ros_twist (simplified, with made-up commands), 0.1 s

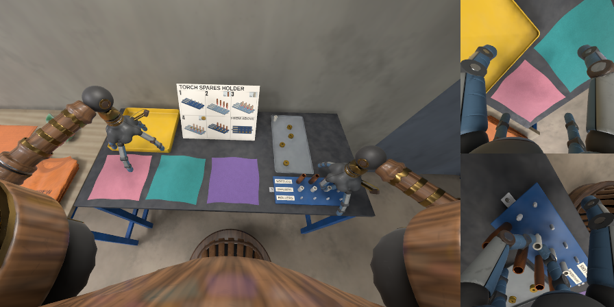R 406 -451 57, 0 0 -100, -13 99 0, 13, tips 0 -17 178, 116 0 177, 0 15 178, -116 0 177. L 528 441 168, 0 0 -100, 0 -100 0, 195, tips 0 110 179, 110 0 179, 0 -110 179, -110 0 179. Base. Camera 102 2 847, 51 2 -86, 3 -100 0

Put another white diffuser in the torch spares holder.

right_twist: {linear: {x: -0.001, y: 0.000, z: -0.025}, angular: {x: 0.00, y: 0.00, z: 0.00}}
right_gripper: {position: 0.000}
right_thumb: {thumb_x: 0.000, thumb_y: 0.000, thumb_z: 0.000}
right_index: {index_x: 0.000, index_y: 0.000, index_z: 0.000}
right_middle: {middle_x: 0.000, middle_y: 0.000, middle_z: 0.000}
right_ring: {ring_x: 0.000, ring_y: 0.000, ring_z: 0.000}
left_twist: {linear: {x: 0.000, y: 0.000, z: 0.000}, angular: {x: 0.00, y: 0.00, z: 0.00}}
left_gripper: {position: 0.195}
left_thumb: {thumb_x: 0.000, thumb_y: 0.000, thumb_z: 0.000}
left_index: {index_x: 0.000, index_y: 0.000, index_z: 0.000}
left_middle: {middle_x: 0.000, middle_y: 0.000, middle_z: 0.000}
left_ring: {ring_x: 0.000, ring_y: 0.000, ring_z: 0.000}
cmd_vel: {linear: {x: 0.000, y: 0.000}, angular: {z: 0.00}}
